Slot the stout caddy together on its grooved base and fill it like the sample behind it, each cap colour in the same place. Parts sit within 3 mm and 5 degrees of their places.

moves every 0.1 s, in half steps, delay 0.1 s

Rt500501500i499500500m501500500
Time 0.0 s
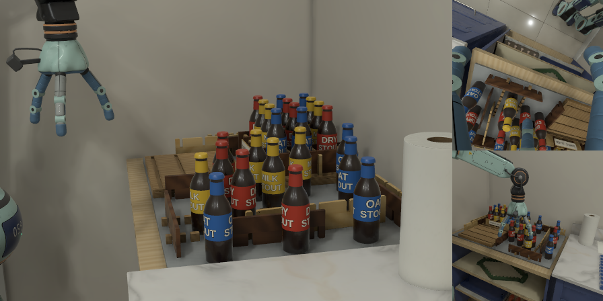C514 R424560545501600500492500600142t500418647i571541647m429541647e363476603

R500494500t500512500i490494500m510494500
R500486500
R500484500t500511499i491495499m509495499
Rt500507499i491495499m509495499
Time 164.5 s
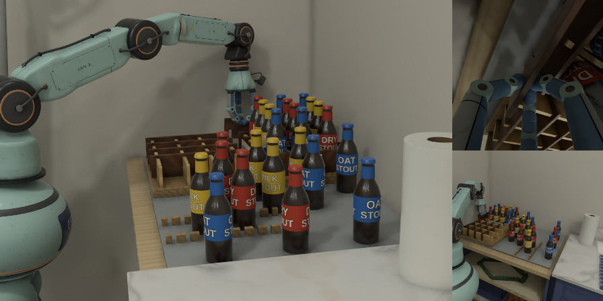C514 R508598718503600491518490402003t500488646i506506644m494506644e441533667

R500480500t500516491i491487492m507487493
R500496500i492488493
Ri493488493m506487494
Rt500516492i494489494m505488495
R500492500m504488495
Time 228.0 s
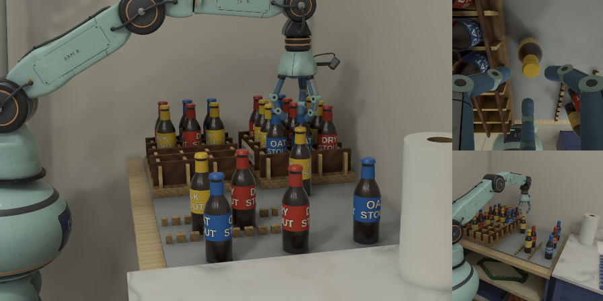C514 R540576621500600501466501406050t500467646i529516646m471517646e452514615

hold
hold
R503530501t500505500i495498500m504497500
R504560498t500511500i490494500m509494500
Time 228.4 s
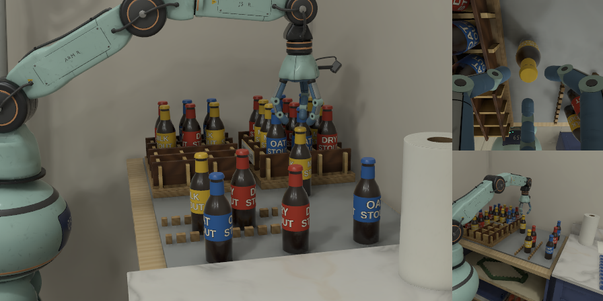C514 R540578620501600501466501406050t500467646i529516646m471517646e453515614

R504564498t500511500i490494500m509494500
R502548499t500511500i490494500m510495500
R500528500t500510500i491495500m510495500
Rt500504500i496498500m508496500
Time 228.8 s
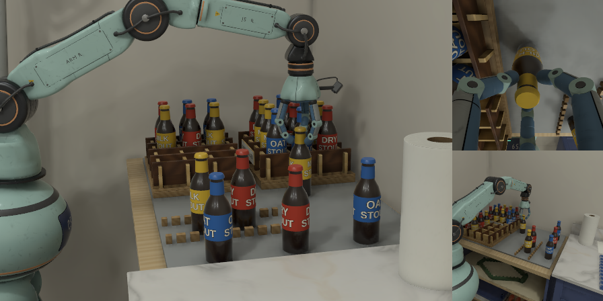C514 R541591620501600501466501406025t500480646i518510647m481511646e454518614

Rt500501500m500499500
Rt500512493i484491490m514491491
Rt500524486i471484479m527484480
R500498500t500529482i466481472m533481474
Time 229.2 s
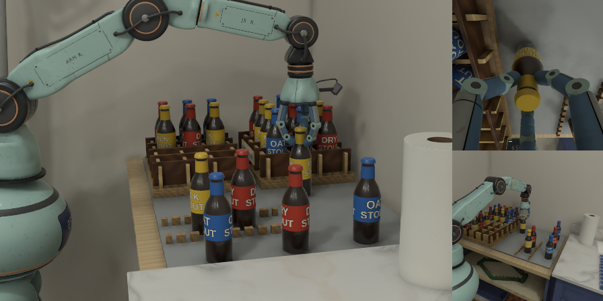C514 R541591620501600501466501406021t500482646i516509646m484509646e454518614

R498482501t500530481i465479470m535480471
R498462501t500530480i464479468m535480469
R495436504m536479469
R487414510i464478468
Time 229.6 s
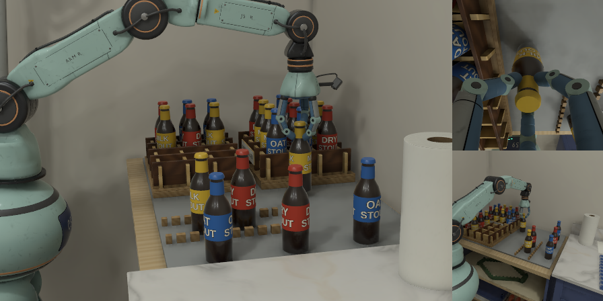C514 R541586620501600501466501406019t500483645i515509646m484509646e454517614

R470398525
R453394542
R436404556
R421416568
